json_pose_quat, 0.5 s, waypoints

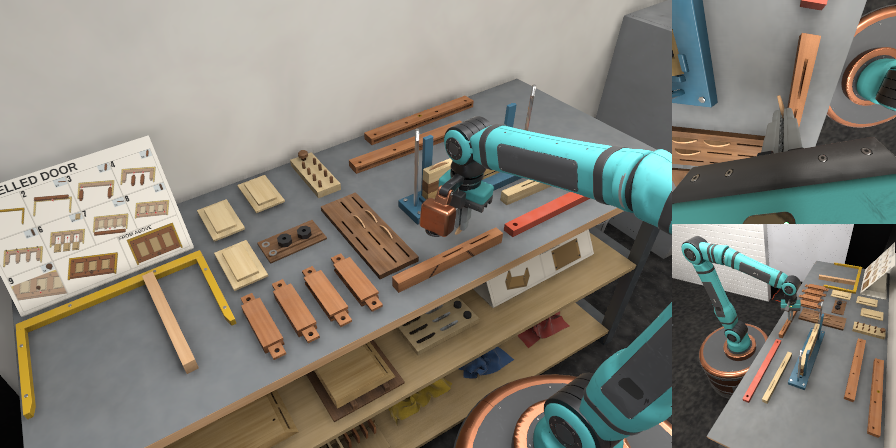R 469 80 87, 0 0 -100, -88 -48 0, 3. Base. Camera -309 616 915, 72 -22 -66, -35 -93 -8
{"arm": {"position": [0.469, 0.080, 0.087], "rotation": [0.001, -0.859, 0.511, 0.000], "gripper": 0.003}, "base": [0.000, 0.000, 0.000]}

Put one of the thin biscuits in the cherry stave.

{"arm": {"position": [0.453, 0.036, 0.064], "rotation": [0.000, -0.756, 0.655, -0.003], "gripper": 0.000}}
